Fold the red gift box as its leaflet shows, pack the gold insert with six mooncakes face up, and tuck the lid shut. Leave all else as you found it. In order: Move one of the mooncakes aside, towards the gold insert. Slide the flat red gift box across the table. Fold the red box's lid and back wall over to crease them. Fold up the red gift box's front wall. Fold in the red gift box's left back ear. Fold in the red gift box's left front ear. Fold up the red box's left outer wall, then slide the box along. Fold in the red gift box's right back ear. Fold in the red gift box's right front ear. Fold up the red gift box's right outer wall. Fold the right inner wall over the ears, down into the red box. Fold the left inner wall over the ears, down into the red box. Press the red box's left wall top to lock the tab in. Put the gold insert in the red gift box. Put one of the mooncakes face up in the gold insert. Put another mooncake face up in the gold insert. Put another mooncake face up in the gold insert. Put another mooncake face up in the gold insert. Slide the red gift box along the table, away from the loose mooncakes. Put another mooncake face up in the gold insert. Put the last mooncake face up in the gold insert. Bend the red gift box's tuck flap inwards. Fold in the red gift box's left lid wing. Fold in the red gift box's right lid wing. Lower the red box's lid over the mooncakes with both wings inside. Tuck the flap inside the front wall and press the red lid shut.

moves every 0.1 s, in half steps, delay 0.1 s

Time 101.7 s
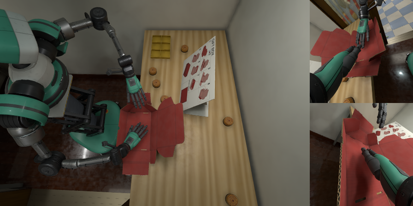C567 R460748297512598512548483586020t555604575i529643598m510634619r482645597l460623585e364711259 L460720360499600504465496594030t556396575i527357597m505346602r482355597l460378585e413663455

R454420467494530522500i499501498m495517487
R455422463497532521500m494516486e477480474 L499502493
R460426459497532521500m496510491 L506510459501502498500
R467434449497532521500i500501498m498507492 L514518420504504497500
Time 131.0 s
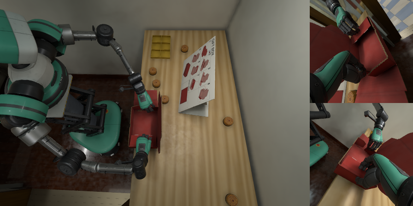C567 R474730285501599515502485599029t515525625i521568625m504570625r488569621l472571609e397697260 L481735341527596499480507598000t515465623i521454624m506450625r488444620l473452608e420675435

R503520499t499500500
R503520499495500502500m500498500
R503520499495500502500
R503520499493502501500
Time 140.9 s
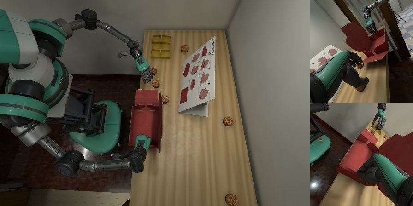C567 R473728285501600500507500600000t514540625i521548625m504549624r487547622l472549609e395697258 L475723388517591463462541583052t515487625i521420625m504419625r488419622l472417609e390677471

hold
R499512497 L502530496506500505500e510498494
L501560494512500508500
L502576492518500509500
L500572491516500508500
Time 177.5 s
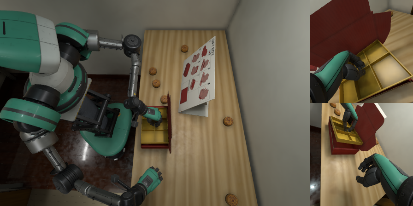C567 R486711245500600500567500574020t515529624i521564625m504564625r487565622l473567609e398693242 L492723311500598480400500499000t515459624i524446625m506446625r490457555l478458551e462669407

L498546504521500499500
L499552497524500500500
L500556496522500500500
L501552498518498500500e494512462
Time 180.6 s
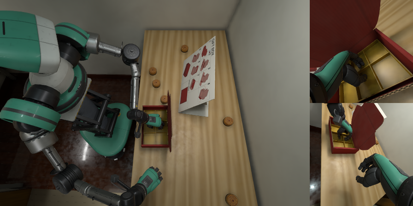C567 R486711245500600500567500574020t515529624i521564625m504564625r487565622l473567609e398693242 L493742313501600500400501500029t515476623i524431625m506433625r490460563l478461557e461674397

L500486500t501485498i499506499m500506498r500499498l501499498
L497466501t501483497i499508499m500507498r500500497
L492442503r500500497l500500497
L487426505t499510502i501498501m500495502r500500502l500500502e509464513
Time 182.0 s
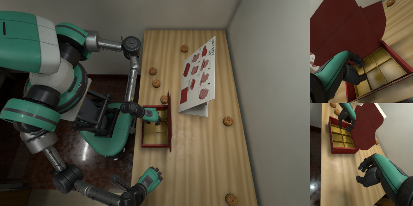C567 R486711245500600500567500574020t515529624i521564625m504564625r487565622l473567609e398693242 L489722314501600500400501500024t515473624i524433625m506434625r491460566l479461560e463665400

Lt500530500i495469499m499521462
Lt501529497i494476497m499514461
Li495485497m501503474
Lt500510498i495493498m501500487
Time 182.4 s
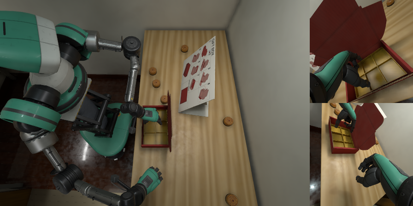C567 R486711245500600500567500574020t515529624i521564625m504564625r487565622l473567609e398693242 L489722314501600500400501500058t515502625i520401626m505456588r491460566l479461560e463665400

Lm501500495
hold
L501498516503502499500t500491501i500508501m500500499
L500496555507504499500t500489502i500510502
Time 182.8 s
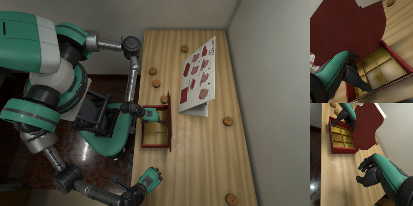C567 R486711245500600500567500574020t515529624i521564625m504564625r487565622l473567609e398693242 L489722314501600500400501500071t515512623i515395624m506457575r491460566l479461560e463665400

L502496594514508498500t500487501i500509501
L501496614517510497500t500495500i500506500e496478591
L501496614520512496500t500497500i500505500
L502494612521512497500t500499500
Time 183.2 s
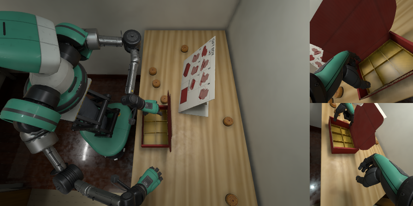C567 R486711245500600500567500574020t515529624i521564625m504564625r487565622l473567609e398693242 L489721330502600508400502505052t515499625i515407625m506456574r491460566l479461560e463663413

L500496611521512497500t500493501i500507501m500500498r499500499l500499498
L502494612521512497500t500501500i500501500m501500500r499500500l500499500e474476587
L502494612521512497500t500497500i500504500m501500500l500500499e469474585
L504494613521512497500t500503499i500497499m500500501r500500501l500500501e461478581
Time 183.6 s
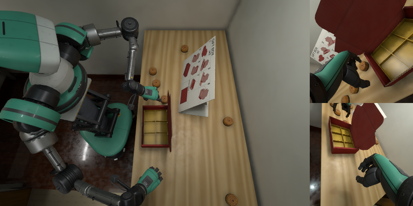C567 R486711245500600500567500574020t515529624i521564625m504564625r487565622l473567609e398693242 L490720352506598521401504514046t515495625i515412626m506456573r490460565l479461559e459659431

L502496612521512499500t500500499i500501500e453484584
L503496610521512497500i500497500e448486582
L505504606521512497500e444492575
L505520597519510498500e446502563
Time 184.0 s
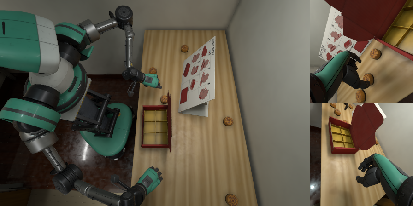C567 R486711245500600500567500574020t515529624i521564625m504564625r487565622l473567609e398693242 L491719375511593534403503522048t515497624i515411625m506456574r490460566l478461560e450655448

L503528577514508498500e455504547
L499522544
hold
hold
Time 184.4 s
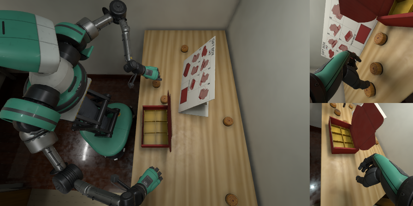C567 R486710245500600500567500574020t515529624i521564625m504564625r487565622l473567609e398693243 L492723391514589543404502528048t515497624i515410625m506456574r490460566l478461560e441655458

hold
L512538499502500501500
L522574500t500496500i500502500
L518588500t500494500i500505500
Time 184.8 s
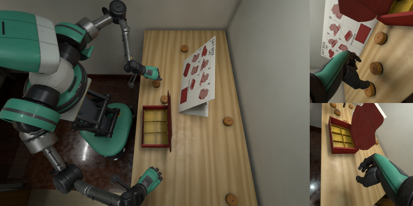C567 R486710245500600500567500574020t515529624i521564625m504564625r487565622l473567609e398693243 L492725391514589543404502528048t515497624i515410625m506456574r490460566l478461560e442656457

L509570500
L500540500t500498500i500501500
Lt500493500i500505500m500500499r500500499l501500499
L498500499t500489500i500510500m500500497r500500497l501500497
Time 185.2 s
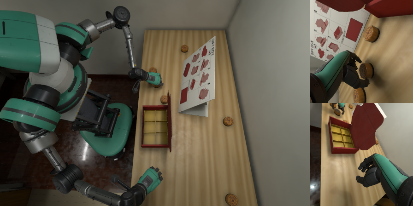C567 R486711245500600500567500574020t515529624i521564625m504564625r487565622l473567609e398693243 L495739391514589544404501528041t515491624i515414625m506456574r490460566l478461560e444662454

Lt500491500i500508500
Lt500489499i501510499m500500497r500500497l501500497
L500500500500498500500m500500497r500500497l501500498
Lt501488499i501512499m500500497l500500498
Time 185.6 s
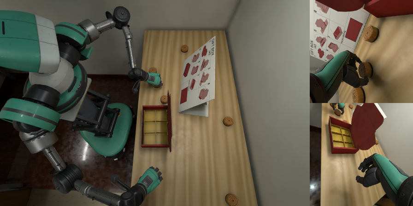C567 R486711245500600500567500574020t515529624i521564625m504564625r487565622l473567609e398693243 L495739391514589543404501528033t515486624i515418625m506456571r490460563l479461556e444662454

Lm500500497r500500497l500500498
Lm500500497l500500498
Lm500500497r500499497l500499498
hold
L500492500m500500497r500499498l500499498
L499458497500502500500e497480507
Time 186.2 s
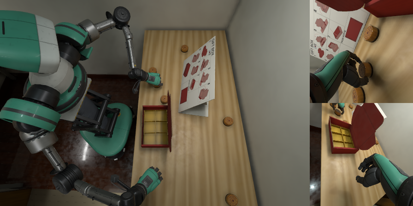C567 R486711245500600500567500574020t515529624i521564625m504564625r487565622l473567609e398693243 L495739391514589543404501528033t515486624i515419625m506456565r490459558l478460553e445662454

L500418491501504498500e494464513
L497404470501510498500m500499499r500499499l500499499
L494416444500518500500
L491442416500522500500
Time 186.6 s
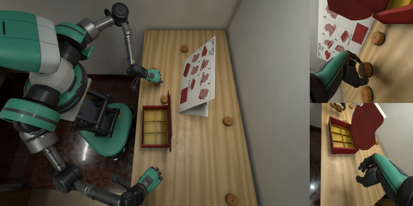C567 R486710245500600500567500574020t515529624i521564625m504564625r487565622l473567609e398693242 L494727389516589543405502530033t515486624i515419625m506456563r490459557l478459552e444657455

L490464400500524500500r499499499e546486445
L489482393500524500500e551492429
L492486392500524500500e548494427
L494488391500524500500e543498423
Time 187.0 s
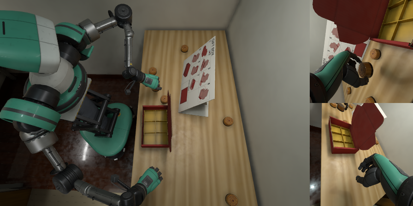C567 R486711245500600500567500574020t515529624i521564625m504564625r487565622l473567609e398693242 L493719370522589540411502545034t515486624i515419625m506455563r490458556l478458551e452654445

L496488392500524500500e538498421
L499490391500524500500e533500421
L501494392498522499500e528500423
L502502397498522499500
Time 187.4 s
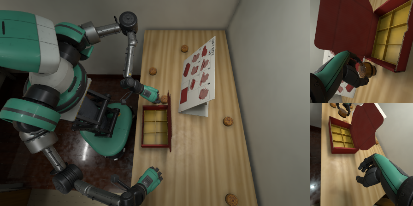C567 R486710245500600500567500574020t515529624i521564625m504564625r487565622l473567609e398693242 L492716348528589537419501559034t515486624i515419625m506455563r490457556l478458551e460654429

L504510409498518499500
L502512444499512502500
hold
L500498500
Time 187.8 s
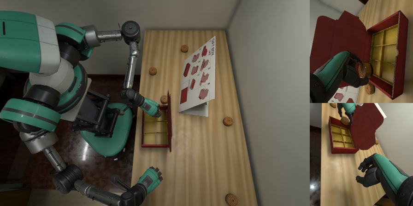C567 R486711245500600500567500574020t515529624i521564625m504564625r487565622l473567609e398693242 L493718330532589533427501569034t515486624i515419625m506455563r490457556l478458551e464655415

L498498504498500499500
hold
hold
L528526502
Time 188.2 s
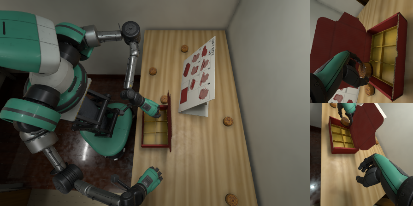C567 R486711245500600500567500574020t515529624i521564625m504564625r487565622l473567609e398693242 L493718330532589532428502569034t515486624i515419625m506455563r490457556l478458551e463655416

L551554504
L548580505500502500500e499532493
L528584502e498534490
L511572501e497534488
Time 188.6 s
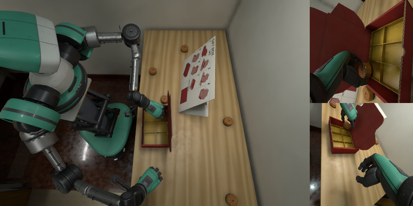C567 R486711245500600500567500574020t515529624i521564625m504564625r487565622l473567609e398693242 L500727331532589532428501569034t515486624i515419625m506455563r490457556l478458551e463659415

L503550499t501491499i501509499e497526492
L500522500t500497500i500503500
Lt500501500i500499500
Lt500501500i500499500
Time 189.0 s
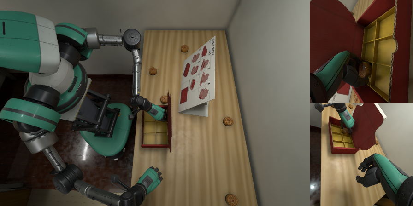C567 R486711245500600500567500574020t515529624i521564625m504564625r487565622l473567609e398693242 L501738331533589532428501570034t516486624i515418625m506455563r489457556l478458551e463665413

Lt500502500i500498500
Lt500502500i500498500
Lt500503500i500498500
Lt500503500i500499500m500501504r500502502l500501501
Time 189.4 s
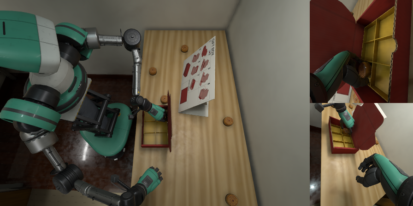C567 R486711245500600500567500574020t515529624i521564625m504564625r487565622l473567609e398693242 L502738331533589532428502570038t516489625i515416625m506455563r490457556l478458551e463664413

Lm500502507r500502506l501502505
Lm500502507r500500505l500501503
L500492500m500500506r500500503l501501505
L498454499m500499505r500500502l501501504
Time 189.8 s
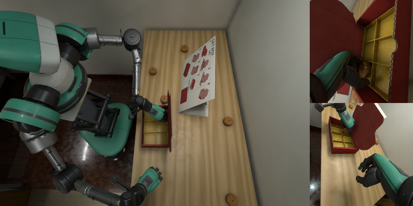C567 R486711245500600500567500574020t515529624i521564625m504564625r487565622l473567609e398693242 L502738331533589532428502570040t516491625i515415625m506457570r490459561l478460555e463664413

L494412499r500500502
L469398501t499500500r500500502e502450519
L445412505498498499500t499503500i500497500r500500502l500500502e501454516
L452442517496488500500t500505500i500495500r500500502l500500501
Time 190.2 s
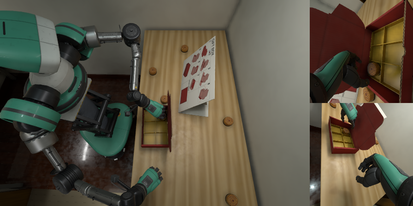C567 R486711245500600500567500574020t515529624i521564625m504564625r487565622l473567609e398693242 L498722331533589531428502570041t515491625i515415625m506456574r490459564l479461558e463658416

L476470531491478500500t500505500
L495490538486468502500r500501501
L500498538484464501500r500501501
L499500535484464501500
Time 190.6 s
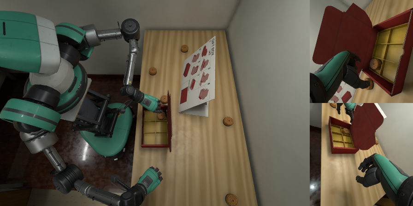C567 R486711245500600500567500574020t515529624i521564625m504564625r487565622l473567609e398693242 L493716337528591529418507557048t515496625i515410625m506456574r490460565l478461559e463656421

L498500532484464501500
L498500532482462500500
L499502535482462500500e494508517
L499502535482464500500
